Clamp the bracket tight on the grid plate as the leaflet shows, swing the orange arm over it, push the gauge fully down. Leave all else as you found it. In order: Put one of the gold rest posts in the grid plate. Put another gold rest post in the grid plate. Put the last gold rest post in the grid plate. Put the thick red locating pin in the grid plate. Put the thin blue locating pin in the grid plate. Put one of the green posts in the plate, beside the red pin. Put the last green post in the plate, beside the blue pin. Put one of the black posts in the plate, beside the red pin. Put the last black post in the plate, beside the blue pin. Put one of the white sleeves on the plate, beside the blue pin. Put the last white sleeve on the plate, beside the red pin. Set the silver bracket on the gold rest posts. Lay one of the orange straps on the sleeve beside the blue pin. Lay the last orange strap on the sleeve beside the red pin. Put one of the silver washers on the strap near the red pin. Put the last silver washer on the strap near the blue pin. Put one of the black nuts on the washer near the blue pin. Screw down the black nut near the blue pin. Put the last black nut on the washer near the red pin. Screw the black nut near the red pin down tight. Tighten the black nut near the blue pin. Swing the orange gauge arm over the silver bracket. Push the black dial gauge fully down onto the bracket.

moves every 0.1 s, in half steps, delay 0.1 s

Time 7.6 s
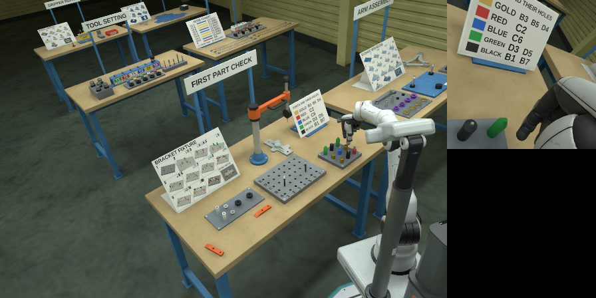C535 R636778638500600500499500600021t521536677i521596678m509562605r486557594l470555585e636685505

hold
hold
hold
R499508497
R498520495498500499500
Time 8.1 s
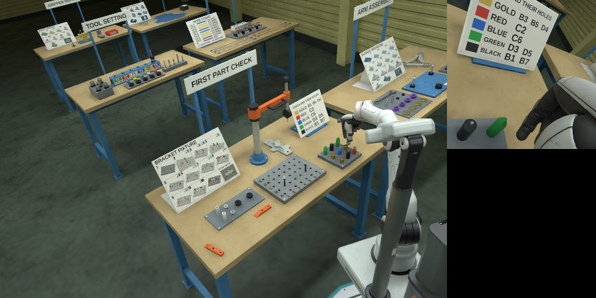C535 R636778637500600500499500600021t521536677i521596678m509562605r486557594l470555585e636685504

R498534495
R499540497
R499538497
R502528496
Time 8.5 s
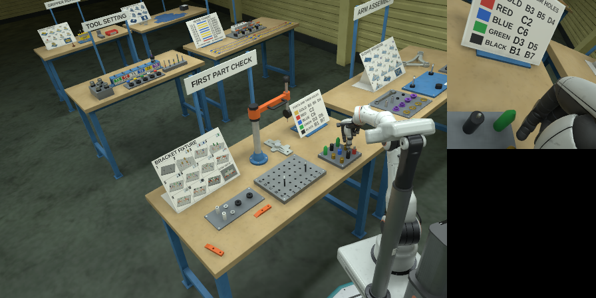C535 R635786637500600499499501600021t521536677i521596678m509562605r486557594l470555585e636686506

R501516498
R501512498
hold
hold
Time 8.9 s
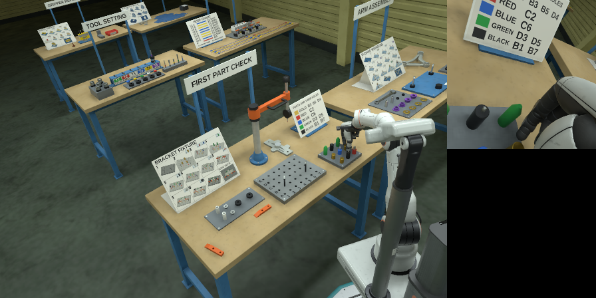C535 R635790637500600499499501600021t521536677i521596678m509562605r486557594l470555585e636687508

hold
Rt500507500i500496500
R500500496502502501500
Rt500507500i500496500
Rt500505500i500495500
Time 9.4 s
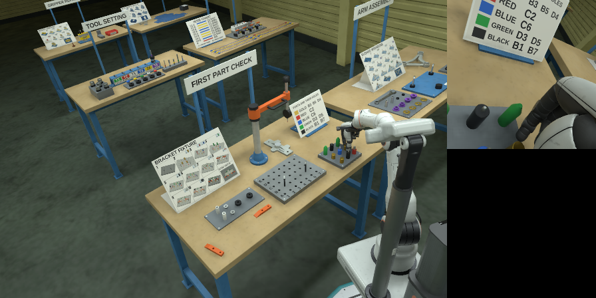C535 R635790637500600500500500600015t521541677i522594678m509562605r486557594l470555585e636687507

R500496500t500505500i500495500
Rt500505500i500495500
Rt500505500i500495500
Rt500501499i500495500
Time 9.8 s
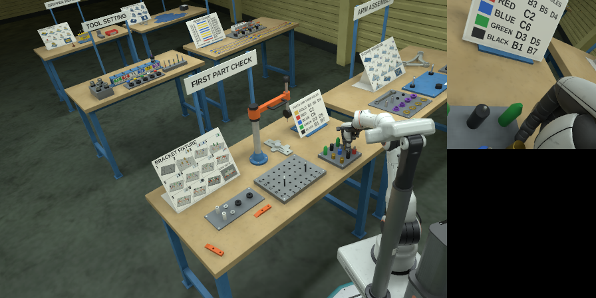C535 R635790637500600500500500600007t521547677i522588678m509562605r486557594l470555585e636687507

Rt500505498i500496499r500500499
Rt501512496i502490496m500500496r500500496l500501497
R501496498t502520494i503484494l501501496
R501490498t502520494i503483494m500500495r500500496
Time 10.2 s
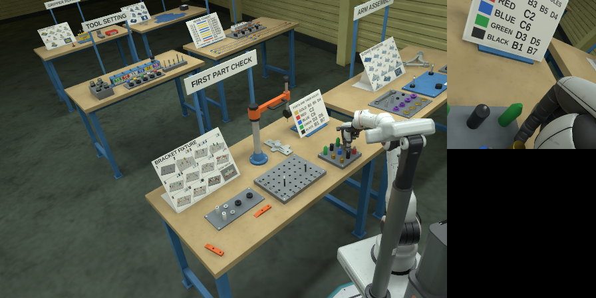C535 R635790637500600500500500600004t521548676i522586678m509562602r486557591l470556582e636687507

R501468498m500500495r500500496l501501496
R499444497r500500496
R499416497m500500496r500501496l501501497
R495402493m500500496r500501496l500501497
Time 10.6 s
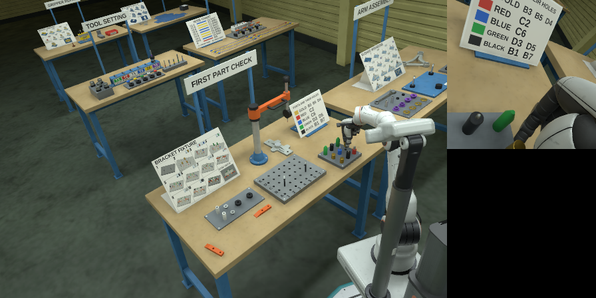C535 R635779637500600501500499600004t521549676i522586678m509563597r486557586l470557578e635685504

R476404481
R452424466m500500496r499501496l500501497
R429454450m500500496r499501496l500501497
R415482441
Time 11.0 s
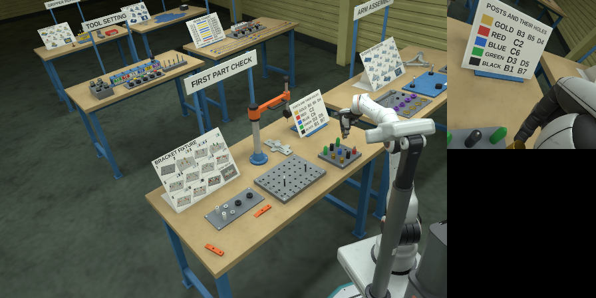C535 R628764632500600501500499600004t521549676i522586678m509563593r486558583l469559575e634682497

R410496438m500501497r500502498l500501498
R412498439
R410498438
R410500438
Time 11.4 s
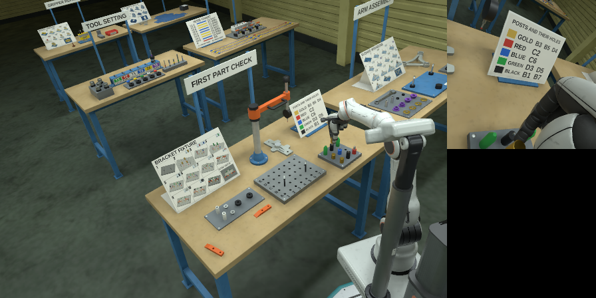C535 R609763619500600501500499600004t521549676i522586678m509564590r486560580l469560573e630678486

R412500439
R412498439
R412498439
R412500439
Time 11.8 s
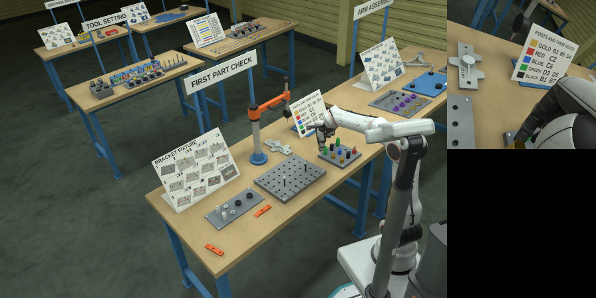C535 R590763606501600501500499600004t521549676i522586678m509564590r486560580l469560572e629677477

R412500439
R410500438
R412498439
R413498440
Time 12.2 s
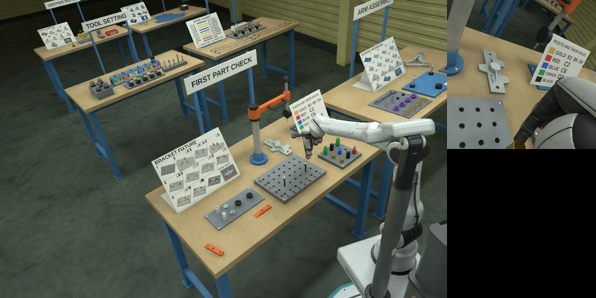C535 R570763593501600501500499600004t521549676i522586678m509564590r486560580l469560572e628676473

R412502439
R417510442
R430538452
R451566467
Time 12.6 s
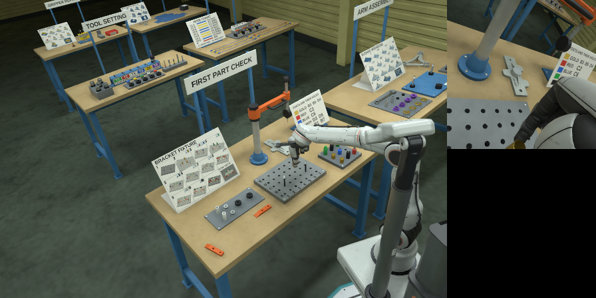C535 R552765580501600502500498600004t522549676i522586678m509564590r486560580l469560572e626677473

R477576482
R496566494
R504548500
R504530502
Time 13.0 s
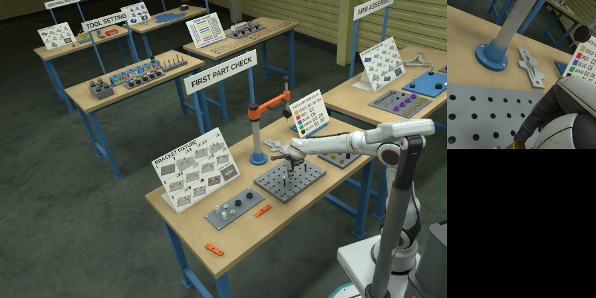C535 R547780577501600501500499600004t521549676i522586678m509564590r486560580l469560572e621677476

R503512499499500502500
hold
hold
R503498499
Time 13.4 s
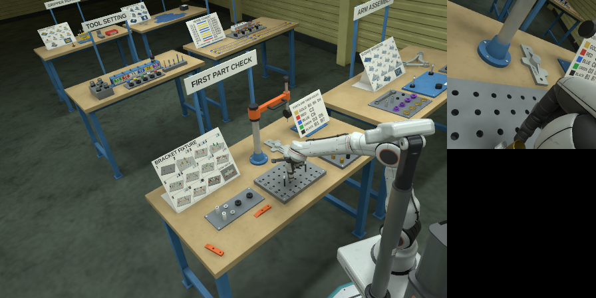C535 R547783577500600500500500600004t521549676i522586678m509564590r486560580l469560572e620678477

hold
R502500501
R503502504
R503504504
R503504504
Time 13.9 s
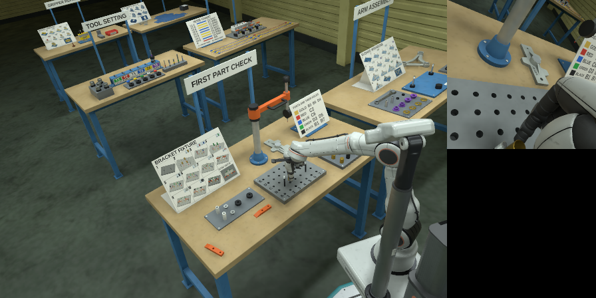C535 R547784578500600500500500600004t521549676i522586678m509564590r486560580l469560572e620678478

R502504501
R502506501
R503508499
R503510499
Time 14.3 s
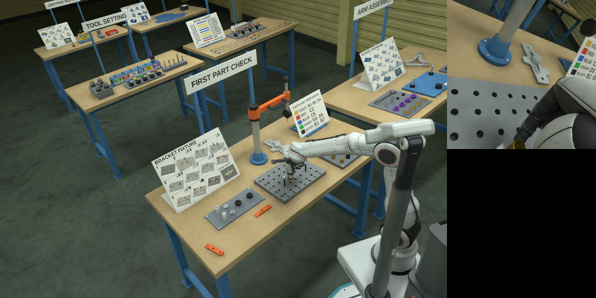C535 R547786578500600500500500600004t521549676i522586678m509564590r486560580l469560572e619678479

R503510499
R503510499
R503508499
R503508499
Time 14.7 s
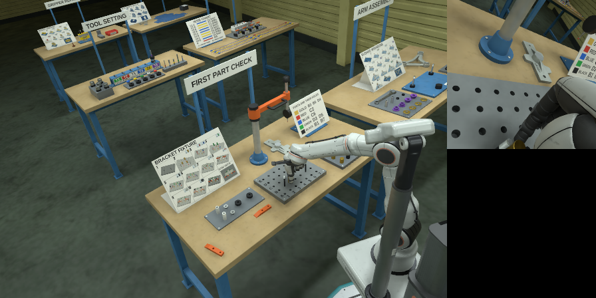C535 R547788578500600500500500600004t522549676i522586678m509564590r486560580l469560572e619678479

R503506499
R503506499
hold
R503498499
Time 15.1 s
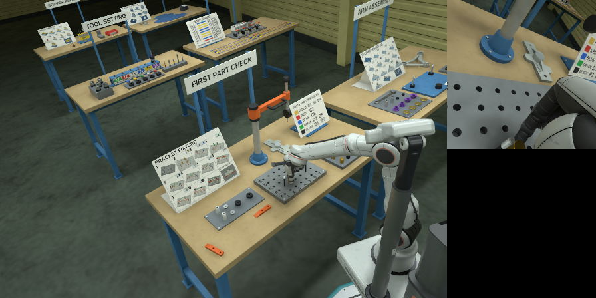C535 R547789578500600500500500600004t521549676i522586678m509564590r486560580l469560572e618678480

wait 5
Rt502515496i502486496r500501499
Rt501506499i501495499
Rt500499500i500501500r500499500
Rt500499500i500501500r500499500
Rt500498500i500502500
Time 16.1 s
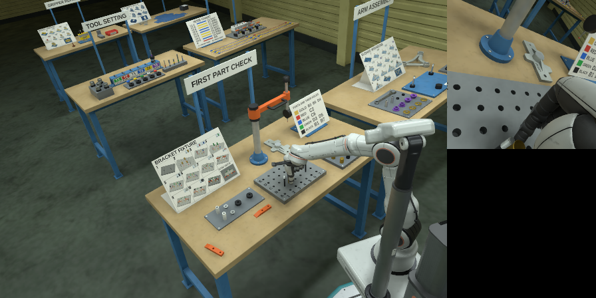C535 R547789578500600500500500600007t521547677i523588678m509564590r486560580l469560572e618678479

Rt500498500i500502500
Rt500494500i499505500m500500502r500500502l500499501
Rt500490500i499508500m500497505r500497504l501498505
Ri499506500m500496507r500498508l500498504
Rm500497507l501498507
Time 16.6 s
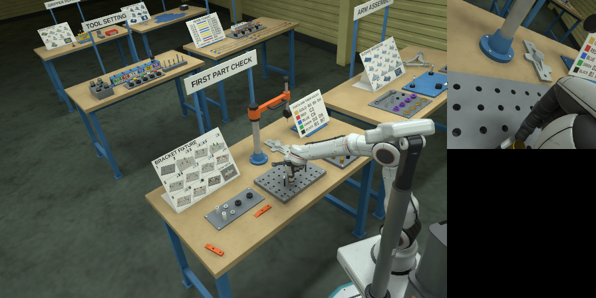C535 R547789578500600500500500600015t521541677i522593678m509563592r486559582l469559574e618678480

Rm499501509r500500504l500500505
Rm499502506r500500503
Rm499502505r500500503l500500502
Rm500500503l500500502
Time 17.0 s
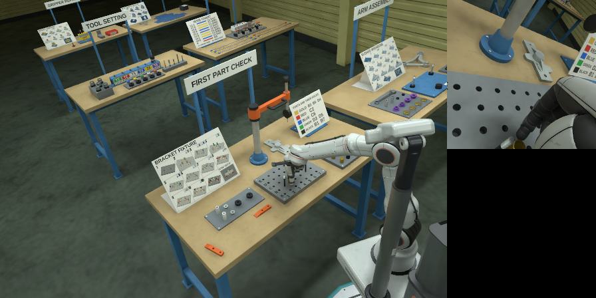C535 R547789578500600500500500600021t521536677i522597678m509561602r486557588l469557581e618678480

R502494501m500500503r500500503
R503476499r500500503l501499501
R503450499l501499501
R512422503
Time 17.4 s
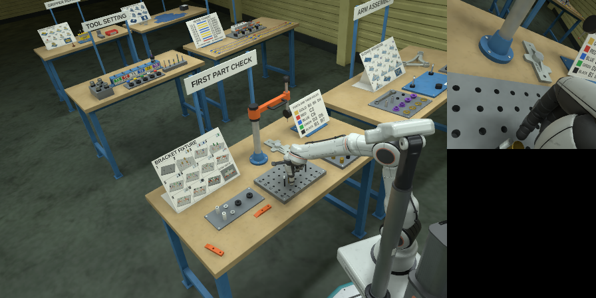C535 R547787578500600500500500600021t521536677i522597678m509561605r486557592l469557583e619678479

R523408511l501499501
R550428529
R576460546
R593486556
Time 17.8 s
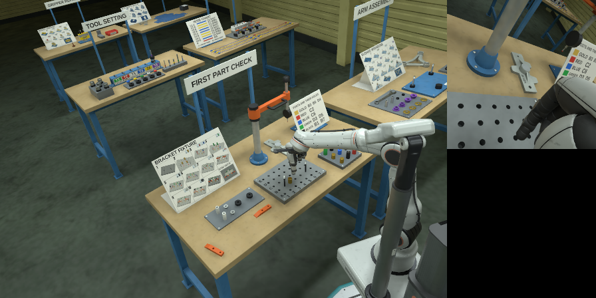C535 R552770581500600501500499600021t521536677i522597678m509561605r486557593l470556584e624677474

R596492558
R596498558
R596498558
R595500557503500499500
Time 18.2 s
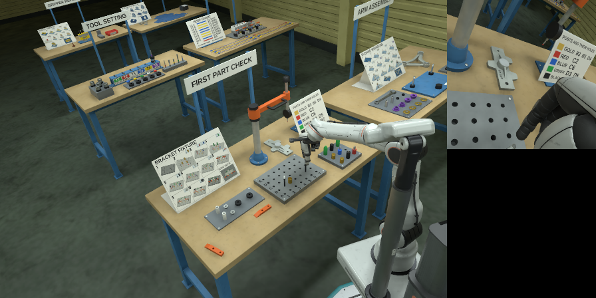C535 R574768595500600499500501600021t521536677i522597678m509561605r486557593l470556584e628677475

R595498555
R595498555
R596500558
R596504558501500498500
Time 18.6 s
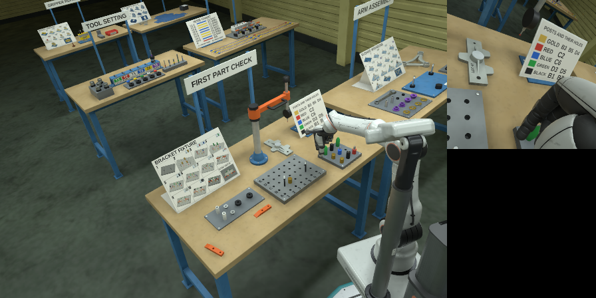C535 R592768606499600500499500600021t521536677i522597678m509561605r486557593l470556584e629677478

R592510554
R572540544
R550572531
R526582515
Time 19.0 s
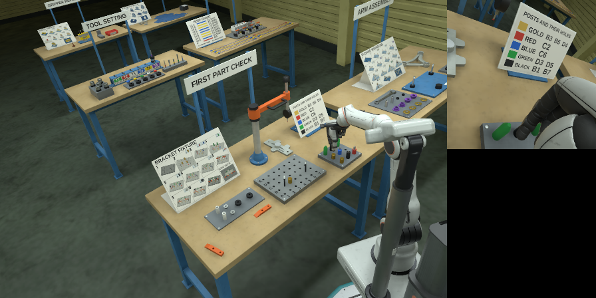C535 R611772618499600499499501600021t521536677i522597678m509561605r486557593l470556584e630679487

R508570502
R500550496
R497534496
R499516497
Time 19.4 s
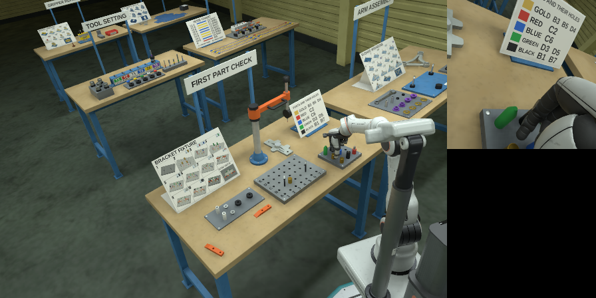C535 R614788620500600499499501600021t521536677i522597678m509561605r486557593l470556584e630681493

hold
hold
hold
R499498497t500503500i500497500
R497498496t500506500i500495500
